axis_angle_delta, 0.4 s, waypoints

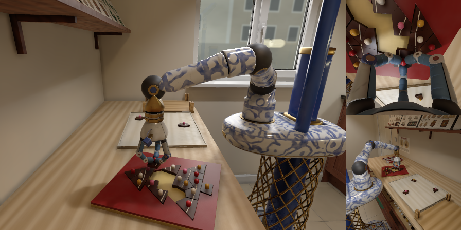R 543 298 64, 0 0 -100, 75 -66 0, 10, tips 0 -13 132, 11 6 132, -12 6 132. Base. Camera 525 908 435, -6 -95 -32, -100 6 2

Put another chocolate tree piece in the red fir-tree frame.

position: -3.1 6.3 -0.8; rotation: 0.04 0.04 1.00 6.2; gripper: 0.0; thumb: 0.0 0.2 -0.1; index: -0.4 -0.1 -0.2; middle: 0.3 -0.2 -0.2
base: 0.0 0.0 0.0
